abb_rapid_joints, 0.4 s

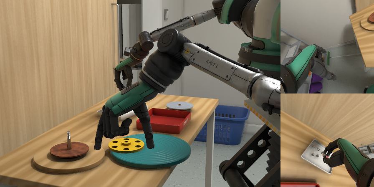R joints 51 98 -70 94 62 -42 52, 412 -618 925, -4 -3 -100, 80 -60 -2, 10, tips 14 33 124, 24 60 125, 6 57 124, -10 42 57, -22 41 52. L joints 43 67 -44 136 44 -82 59, 421 200 1002, 0 0 -100, -100 0 0, 64, tips 15 7 124, 15 -100 125, 6 -44 74, -10 -40 66, -21 -39 60. Torso joints 308. Base. Camera 423 933 1292, -5 -97 -25, -100 5 -1
T_ROB_R: MoveAbsJ [51.1,98.0,-70.0,94.2,62.2,-41.7,51.7], vmax, fine, tool0;
T_ROB_R: g_MoveTo 10.4;
T_ROB_R: Set_thumb [14.4,33.0,124.2];
T_ROB_R: Set_index [23.8,60.3,125.3];
T_ROB_R: Set_middle [6.4,56.5,124.2];
T_ROB_R: Set_ring [-10.5,41.9,57.1];
T_ROB_R: Set_little [-21.7,41.2,51.8];
T_ROB_L: MoveAbsJ [43.0,66.6,-43.7,135.8,44.3,-82.0,59.2], vmax, fine, tool0;
T_ROB_L: g_MoveTo 63.7;
T_ROB_L: Set_thumb [15.2,6.6,124.3];
T_ROB_L: Set_index [15.0,-100.5,125.0];
T_ROB_L: Set_middle [6.4,-43.8,73.9];
T_ROB_L: Set_ring [-9.8,-40.5,66.1];
T_ROB_L: Set_little [-20.9,-39.0,59.9];
Set_torso [307.9];
Set_base [0.0,0.0,0.0];

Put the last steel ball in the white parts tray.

T_ROB_R: MoveAbsJ [46.6,94.7,-75.0,83.3,66.2,-29.7,48.9], vmax, fine, tool0;
T_ROB_R: g_MoveTo 0.0;
T_ROB_R: Set_thumb [16.1,38.9,122.6];
T_ROB_R: Set_index [22.7,54.2,123.4];
T_ROB_R: Set_middle [6.4,56.4,124.2];
T_ROB_R: Set_ring [-10.7,42.1,56.9];
T_ROB_R: Set_little [-21.3,41.2,51.7];
T_ROB_L: MoveAbsJ [43.0,66.8,-43.6,135.9,44.4,-81.9,59.2], vmax, fine, tool0;
T_ROB_L: Set_thumb [15.6,7.0,124.3];
T_ROB_L: Set_index [15.3,-100.7,125.1];
T_ROB_L: Set_middle [6.4,-43.8,73.1];
T_ROB_L: Set_ring [-9.8,-40.6,65.6];
T_ROB_L: Set_little [-21.0,-39.1,59.5];
Set_base [-0.1,-0.1,0.0];
